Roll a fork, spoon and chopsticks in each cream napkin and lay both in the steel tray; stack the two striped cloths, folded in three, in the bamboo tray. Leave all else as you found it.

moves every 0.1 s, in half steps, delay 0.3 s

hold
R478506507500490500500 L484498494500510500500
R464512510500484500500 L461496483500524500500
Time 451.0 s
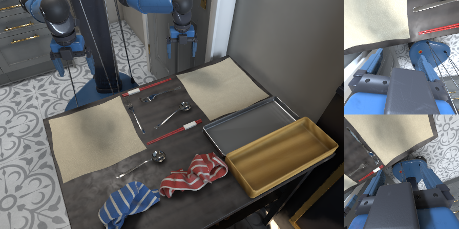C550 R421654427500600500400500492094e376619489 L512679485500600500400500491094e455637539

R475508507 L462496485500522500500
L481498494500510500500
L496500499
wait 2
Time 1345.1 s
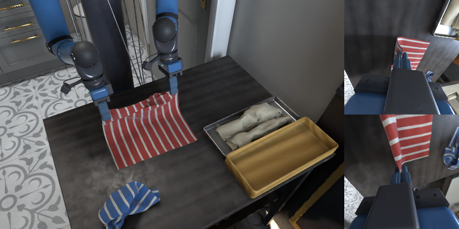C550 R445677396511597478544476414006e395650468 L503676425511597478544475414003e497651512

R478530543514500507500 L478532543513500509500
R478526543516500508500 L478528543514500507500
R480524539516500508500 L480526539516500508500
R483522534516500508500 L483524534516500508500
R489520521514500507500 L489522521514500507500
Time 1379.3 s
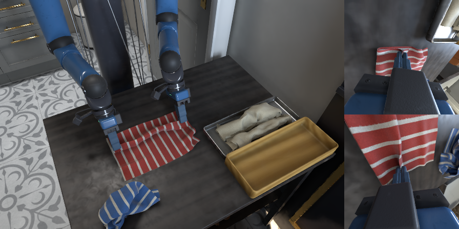C550 R453698379519591463541458419003e396651466 L512698409519591462541458419003e497651511

R497500505505500503500 L500500504
R499500502 L499500502502500501500
hold
L500500500
hold
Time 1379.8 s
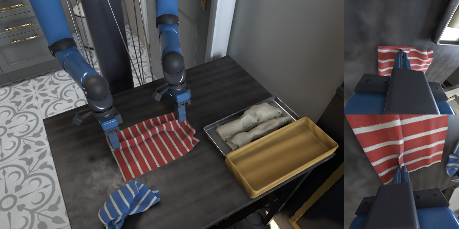C550 R452698381514595473543469415003e399651463 L511698411514595472543469415003e497651506

R500498500500500500519 L500500500500500500519
L500498500
R500496500 L500496500
L500496500
hold
hold
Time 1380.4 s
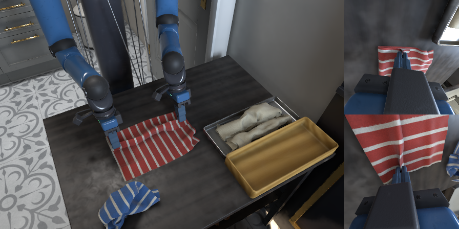C550 R452698381514595473543469415011e399651462 L511698411514595473543469415005e497651506

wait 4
R499490502502500501500 L500490500502500501500
R499478502505500503500 L499478502505500503500
R500474500505500503500 L500474500505500503500
R501476498504500505500 L501476498505500503500
R504480493506500505500 L502478496507498504500
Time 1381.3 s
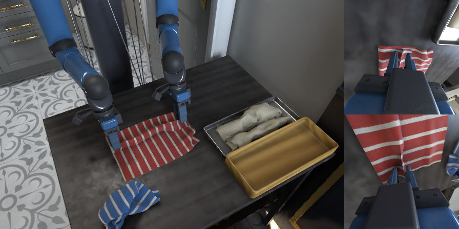C550 R452697381514595473543470415022e399651462 L511697411513595473543470415022e497651506

R507482486507500504507 L505480489509496505506
R516486468511500505500 L513488475512492506500
R525492450516500508514 L519492463514490507512
R533498436518500509500 L524494454515488510500
R533500431518500509506 L528498449517486511518
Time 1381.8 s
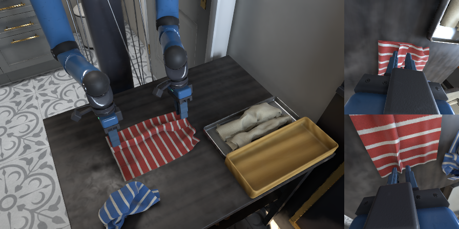C550 R453691380510597479544476413022e403651457 L511691410511597479545477414022e498651500

R531498435518500509500 L524498452517486511500
R526496444514500507500 L521496459515488510500
R518496464509500505500 L514496473511492505500
R510498480505500503500 L507496486505494503500
R504498493
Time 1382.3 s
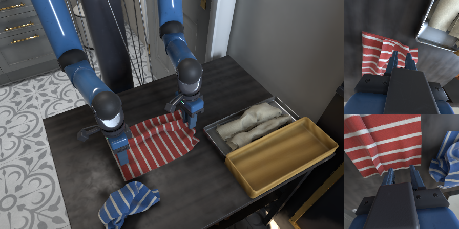C550 R461690363502600495545495411042e418645433 L518689398503600495557494418030e502646478

L500498500
hold
hold
R504512497 L502508496500494500500
R505524496 L504518493498488499500
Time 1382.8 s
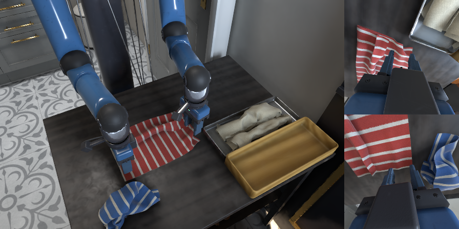C550 R464690358499600500546501411042e423641425 L520689394500600501561501420040e505643471

R502528496 L505520491498486499500
R502526496499500497500 L504520493500486500500
R501522498 L504520493500486500500
R500518500 L503518495500488500500
R500516500 L502516496500492500500
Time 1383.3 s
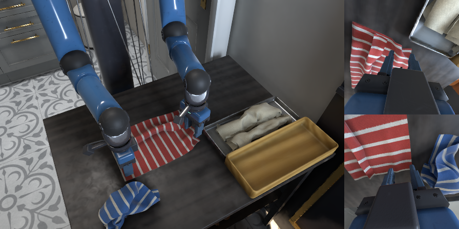C550 R464694357499600500546500411042e423641425 L520692392500600500566500425040e505642470

R500512500 L501516498
R500508500 L501516498498498499500
L500514500
L499508502500500500500
hold
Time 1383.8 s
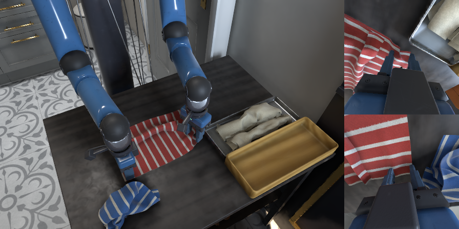C550 R465699357500600500546500411042e423641425 L521697391500600500573500431040e505642469

R500500500 L500500500500500500497
hold
hold
L500500500500500500508
hold
hold
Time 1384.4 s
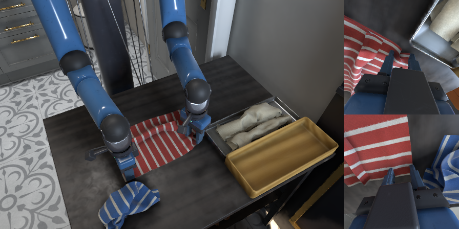C550 R465700357500600500546500411042e423641425 L521699391500600500573500432040e505642469

hold
R500502500 L500502500
R500504500 L500506500
L500508500
R500502500 L500508500
L499508502
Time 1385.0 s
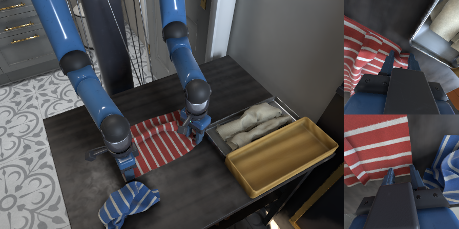C550 R465700357500600500546500411042e423641425 L521700391500600500573500432038e505642469

R500504500500500500497 L499508502500500500497
hold
R500504500
R500506500 L500510500500500500497
R500506500500500500497
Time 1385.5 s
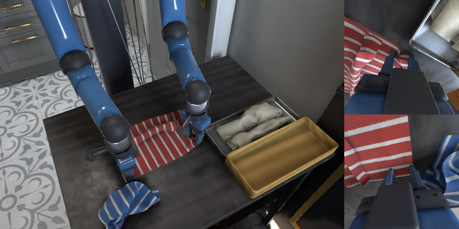C550 R465701357501600500546499411042e423641425 L521701391500600500573499432037e505642469

L500508500500500500497
R501506498500500500497 L500508500500500500490
hold
L502508501500500500509
hold
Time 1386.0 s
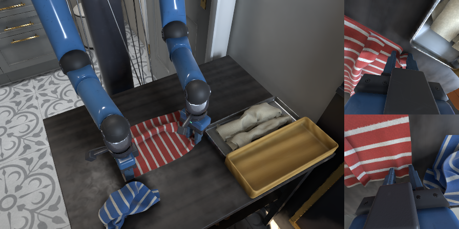C550 R465701357500600500545499411034e423641425 L521701391500600499573499432023e505642469

hold
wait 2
L499510502
R500506500500500500497 L499510502502500501497
hold
L499508502500500500500
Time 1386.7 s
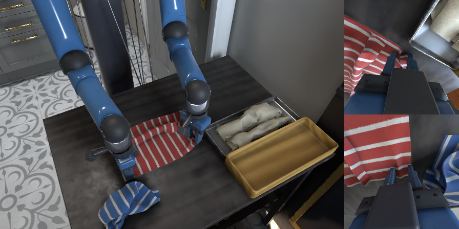C550 R465701357500600500545499411034e423641425 L521701391500600499573499432031e505642469

R501506498500500500497
L499510502
L500510500500500500497
hold
hold
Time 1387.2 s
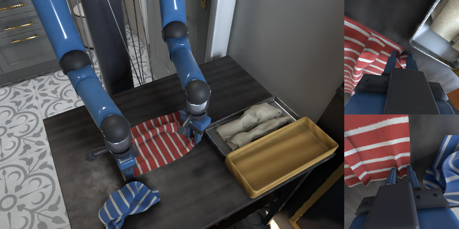C550 R465701357500600500545500411028e423641425 L521701391500600499573499432029e505642469

hold
L502508501
R500508500
hold
R500506500 L499510502
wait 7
R500508500
hold
R500506500
hold
hold
hold
hold
hold
R500508500
hold
R500506500
hold
hold
hold
hold
R500508500
hold
R500506500
hold
hold
hold
hold
R500508500
hold
R500506500
hold
hold
hold
hold
R500508500
R500508500500500500497 L500508500502500501497
R500506500
L500510500500500500500
hold
